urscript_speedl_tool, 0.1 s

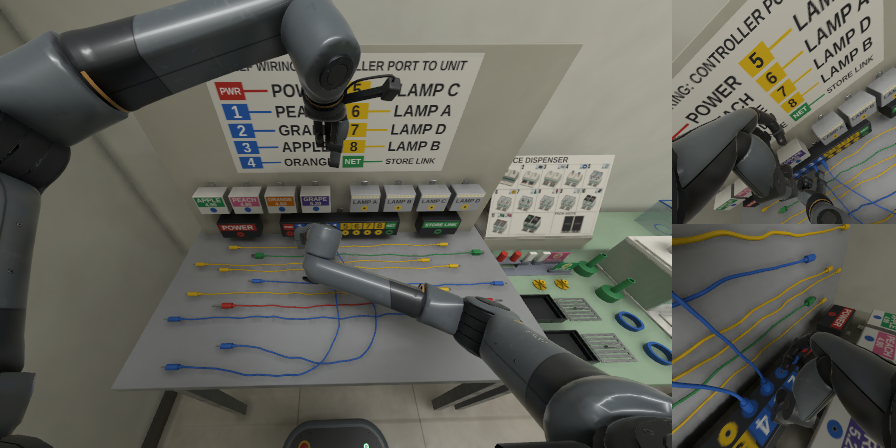R -59 535 494, 31 52 79, -92 37 12, 16, tips 17 24 108, 26 68 109, 6 44 69, -13 40 62. L -2 231 432, 0 100 0, 3 0 -100, 15, tips 17 -24 108, 26 -68 109, 6 -44 75, -13 -41 67. Base. Camera 617, 0 70 71, 100 0 0

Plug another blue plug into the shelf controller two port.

speedl(in_tool([0.029, -0.120, -0.137, 0.21, 0.05, 0.28]), a=5) # right
rq_move(210) # right
set_thumb([0.000, 0.000, 0.000]) # right
set_index([0.000, 0.000, 0.000]) # right
set_middle([0.000, 0.006, 0.012]) # right
set_ring([0.000, 0.000, 0.000]) # right
speedl(in_tool([0.000, 0.000, 0.000, 0.00, 0.00, 0.00]), a=5) # left
rq_move(213) # left
set_thumb([0.000, 0.000, 0.000]) # left
set_index([0.000, 0.000, 0.000]) # left
set_middle([0.000, 0.000, 0.000]) # left
set_ring([0.000, 0.000, 0.000]) # left
set_base([0.000, 0.000, 0.00])
